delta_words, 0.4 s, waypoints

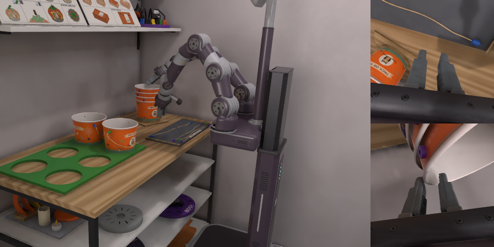R -214 397 2182, -75 65 -8, -12 -26 -96, 24. L -106 500 1819, -13 89 44, -51 32 -80, 22. Base. Camera 628, 2 29 96, 100 -6 0

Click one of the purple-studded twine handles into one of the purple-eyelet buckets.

R right 30 up 36 near 13 tipnear 5 cw 6 tipright 5 L right 22 down 3 near 25 tipnear 5 ccw 29 tipright 14 B500500500
